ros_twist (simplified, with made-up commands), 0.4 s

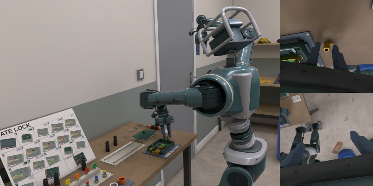R 311 -358 505, 0 0 -100, 0 -100 0, 110. L 399 -23 24, -24 11 -97, -41 -91 0, 29. Base. Camera -288 1181 595, 58 -79 -21, -81 -58 -5

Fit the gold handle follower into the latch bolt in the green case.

right_twist: {linear: {x: 0.000, y: 0.000, z: 0.000}, angular: {x: 0.00, y: 0.00, z: 0.00}}
right_gripper: {position: 0.110}
left_twist: {linear: {x: 0.000, y: 0.000, z: -0.001}, angular: {x: 0.00, y: 0.00, z: 0.00}}
left_gripper: {position: 0.009}
cmd_vel: {linear: {x: 0.000, y: 0.000}, angular: {z: 0.000}}
